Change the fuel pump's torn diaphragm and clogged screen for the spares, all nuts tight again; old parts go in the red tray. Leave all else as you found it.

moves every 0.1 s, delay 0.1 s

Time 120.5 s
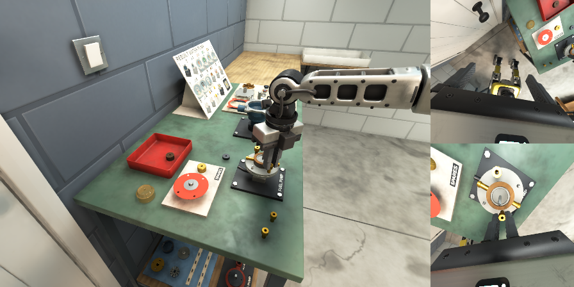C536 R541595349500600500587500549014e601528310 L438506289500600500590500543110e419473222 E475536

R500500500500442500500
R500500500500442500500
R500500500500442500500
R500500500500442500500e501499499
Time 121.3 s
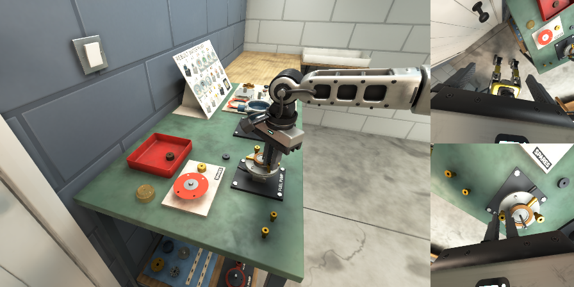C536 R541595349500600500437500578014e601529310 L438506289500600500591500543110e419473223 E475536

R500500500500442500500
R500500500500442500500
R500500500500442500500e500500500
R500500500500442500500
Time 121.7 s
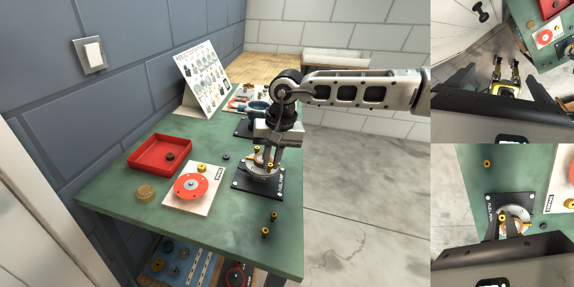C536 R541595349500600500400500503014e601529310 L438506289500600500591500543110e419473223 E475536

R500500500500442500500
R500500500500446500500e500500500
R500500500500466500500
hold
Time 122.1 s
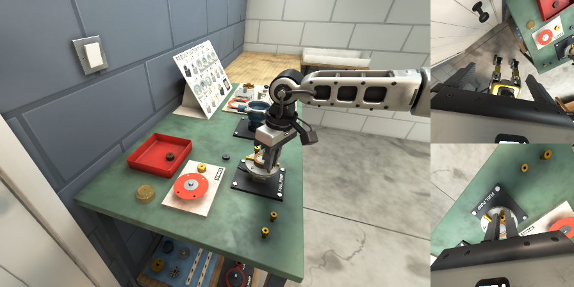C536 R541595349500600500428500430014e601530310 L438507289500600500591500543110e419473222 E475536

hold
hold
R500500500500525500510
R500500500500549500500
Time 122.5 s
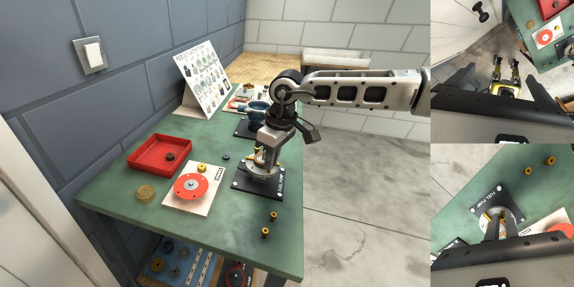C536 R541595349500600500431500427014e601529310 L438507289500600500590500543110e419473222 E475536

R500500500500559500500e499496500
R500500500500560500500
R500500501500560500500
R500500500500560500500
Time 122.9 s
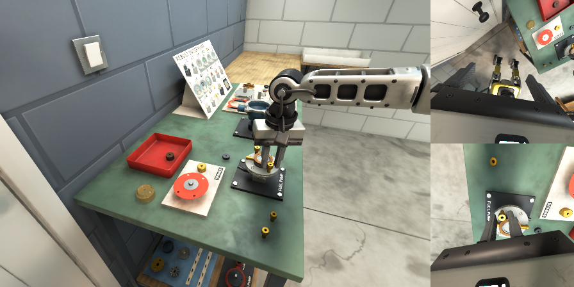C536 R541595349500600500401500510024e601528310 L438506289500600500590500543110e419473223 E475536

R500500500500559500500
R500500500500559500500e501497499
R500500500500560500500
R500500500500560500500
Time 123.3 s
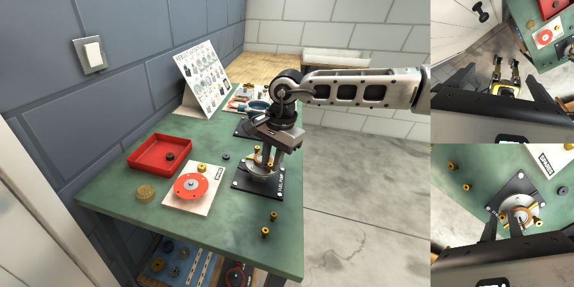C536 R541595349500600500445500584024e601529310 L438506289500600500591500543110e419473223 E475536

R500500500500560500500
R500500500501560500500e501498499
R500500500501559500500
R500500500500559500500
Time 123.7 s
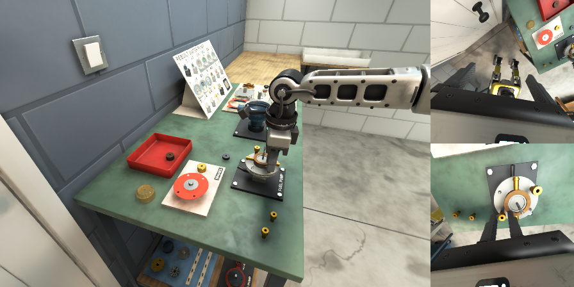C536 R541595349500600500531500595024e601528310 L438506289500600500590500543110e419473222 E475536

R500500500500560500500
R500500500500560500500e501497499
R500500500500560500500
R500500500500560500500
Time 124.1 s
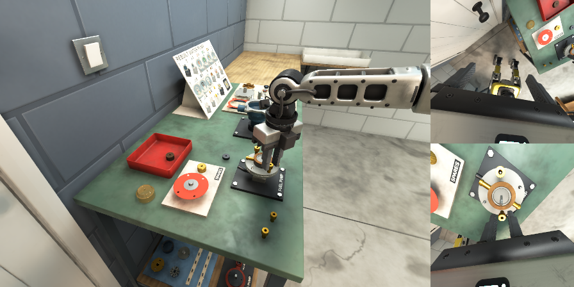C536 R542595349500600500593500536024e601528310 L438506289500600500591500543110e419473222 E475536

R500500500500559500500
R500500500500559500500e499496500
R500500500500560500500
R500499500500560500500
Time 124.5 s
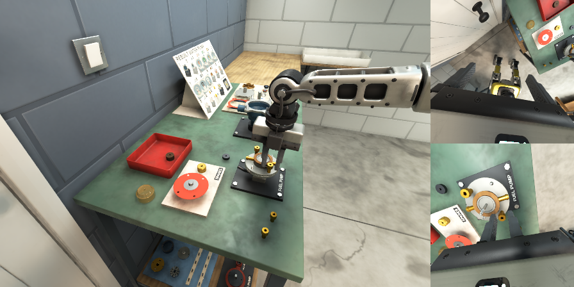C536 R542595349500600500592500460024e600527310 L438506289500600500590500543110e419473222 E475536

R500500500500560500500
R500500500500559500500
R500500500500559500500e499496500
R500500500500552500486
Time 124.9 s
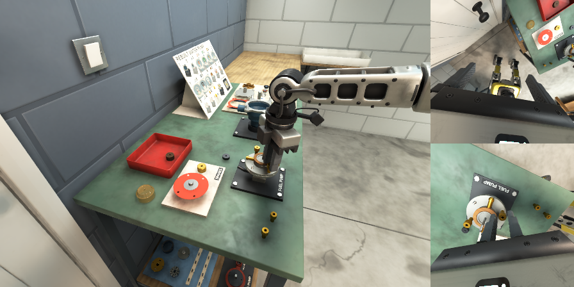C536 R542595349500600500516500401024e600527310 L438506289500600500590500543110e419473222 E475536

R500500500500511500500
R500500500500466500500
R500500500500444500500
R500500500500440500495
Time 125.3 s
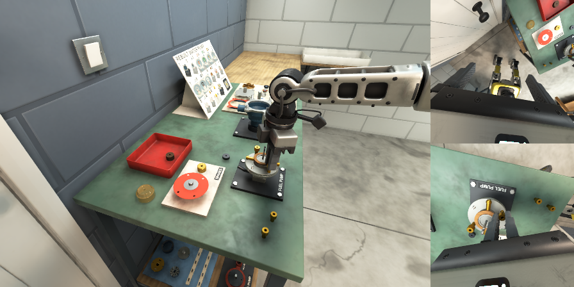C536 R541595349500600500508500400014e600527310 L438506289500600500591500543110e419473223 E475536

R500500500500440500500e500499500
R500500500500440500500
R500500500500440500500
R500500500500441500500
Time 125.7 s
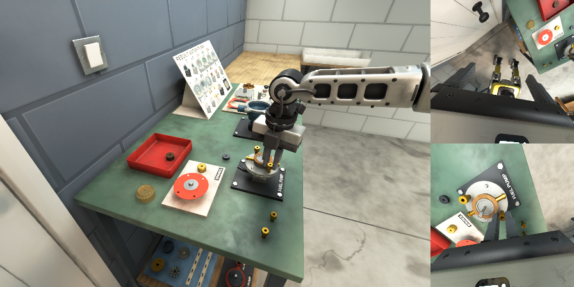C536 R541595349500600500589500454014e600527310 L438506289500600500591500543110e419473223 E475536

R500500500500441500500e501499499
R500500500500440500500
R500500500500440500500
R500500500500440500500
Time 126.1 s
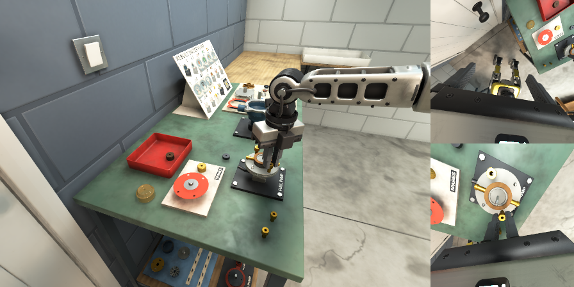C536 R541595349500600500592500540014e601527310 L438506289500600500590500543110e419473223 E475536

R500500500500440500500e500499500
R500500500500441500500
R500500500500441500500
R500500500500440500500
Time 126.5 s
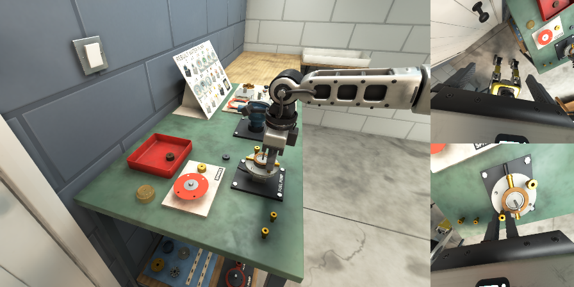C536 R541595349500600500527500596014e601528310 L438507289500600500591500543110e419473222 E475536

R500500500500440500500e501499499
R500500500500440500500
R500500500500440500500
R500500500500440500500
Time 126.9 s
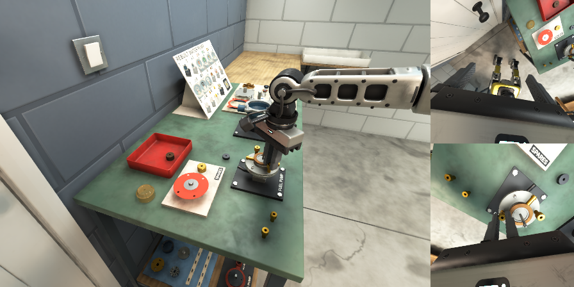C536 R541595349500600500442500581014e601528309 L438506289500600500590500543110e419473223 E475536

R500500500500441500500e500500500
R500500500500441500500
R500500501500440500500
R500500501500440500500e500499500
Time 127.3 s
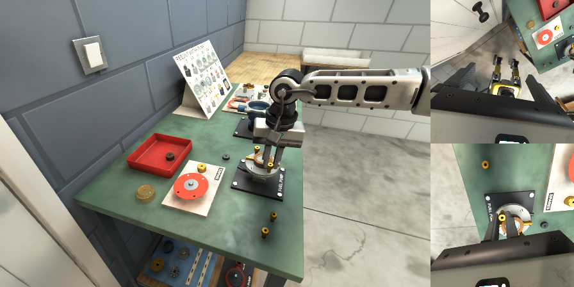C536 R541595349500600500400500506014e601529309 L438506289500600500591500543110e419473223 E475536

R500500500500440500500
R500500500500444500500
R500500500500465500500
hold
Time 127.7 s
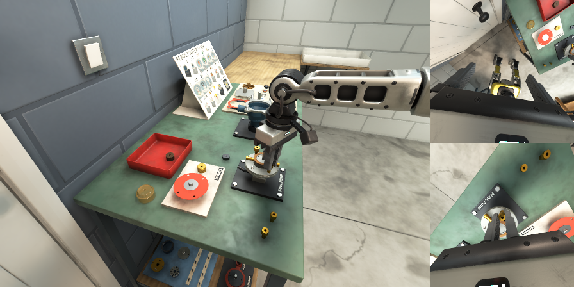C536 R541595349500600500428500431014e601530309 L438507289500600500590500543110e419473222 E475536

R500500500500498500500
hold
hold
R500500500500525500510
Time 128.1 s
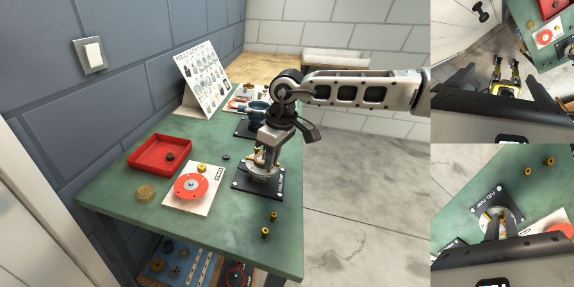C536 R541595349500600500431500427014e601530310 L438507289500600500590500543110e419473222 E475536

R500500500500550500500e499496500
R500500500500559500500
R500500501500560500500
R500501500500560500500
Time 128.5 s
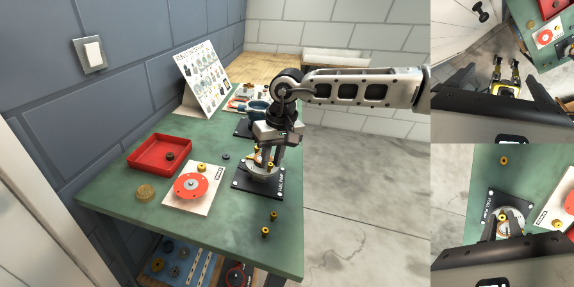C536 R541595349500600500401500488024e601528309 L438506289500600500590500543110e419473223 E475536

R500500500500560500500
R500500500500560500500e501497499
R500500500500560500500
R500500500500559500500
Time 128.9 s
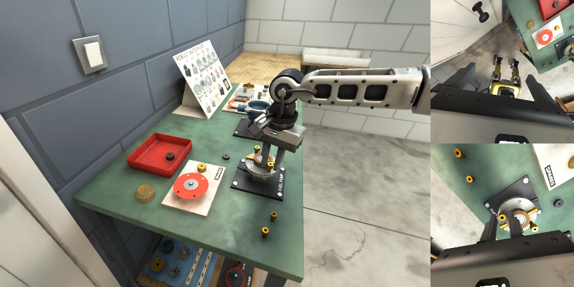C536 R542595349500600500429500570024e601529309 L438506289500600500591500543110e419473223 E475536

R500500500500559500500
R500500500500560500500e501497499
R500500500500560500500
R500500500500560500500
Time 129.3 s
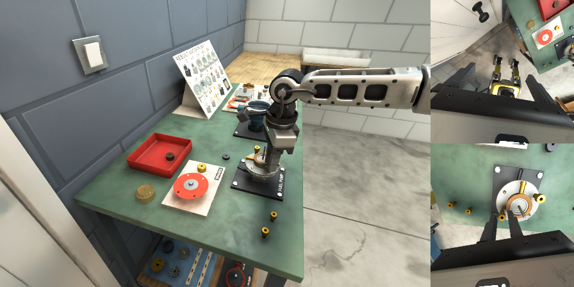C536 R541595349500600500510500600024e601528309 L438506289500600500591500543110e419473223 E475536

R500500500500560500500
R500500500500559500500e501498499
R500500500500559500500
R500500500500560500500
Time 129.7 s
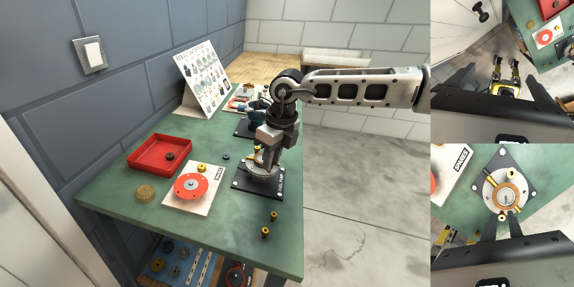C536 R542595349500600500583500555024e601528309 L438506289500600500590500543110e419473222 E475536

R500500500500560500500e500499500
R500500500500560500500
R499500500500560500500
R500500500500559500500e499496500
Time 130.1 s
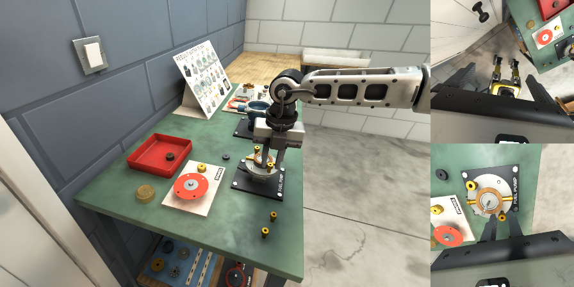C536 R541595349500600500595500469024e601528310 L438506289500600500591500543110e419473223 E475536

R500500500500559500500
R500499500500560500500
R500500500500560500500
R500500500500560500500
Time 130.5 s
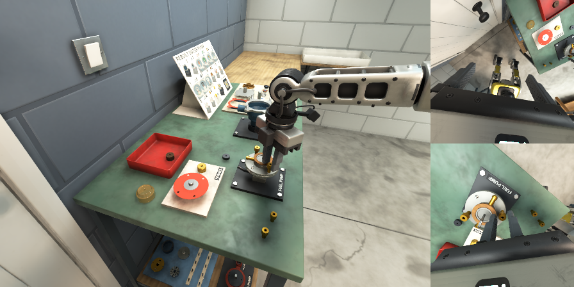C536 R541595349500600500536500407024e600527310 L438506289500600500590500543110e419473222 E475536

R500500500500552500485e499497500
R500500500500510500500
R500500500500465500500
R500500500500445500500
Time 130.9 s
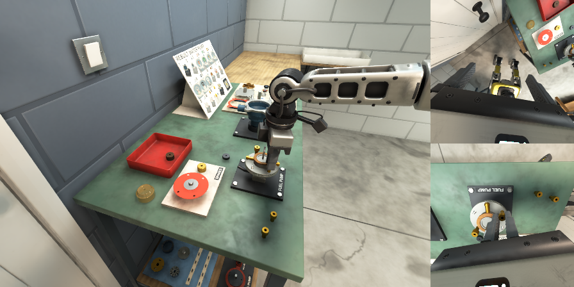C536 R541595349500600500498500400014e600526310 L438506289500600500590500543110e419473223 E475536

R500500500500441500500
R500500500500440500500e500499500
R500500500500440500500
R500500500500440500500
